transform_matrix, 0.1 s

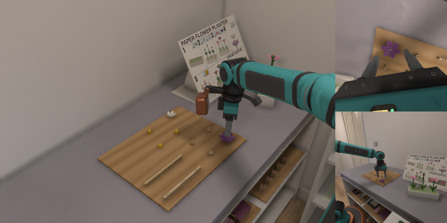R 532 -41 78, 0 0 -100, -78 63 0, 67. Camera -219 568 819, 73 -36 -58, -45 -89 -1
matrix: -0.630 -0.777 0.002 0.532 -0.777 0.630 0.003 -0.041 -0.004 0.001 -1.000 0.078; gripper: 0.067

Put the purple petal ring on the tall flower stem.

matrix: -0.630 -0.777 0.001 0.532 -0.777 0.630 0.003 -0.042 -0.003 0.001 -1.000 0.057
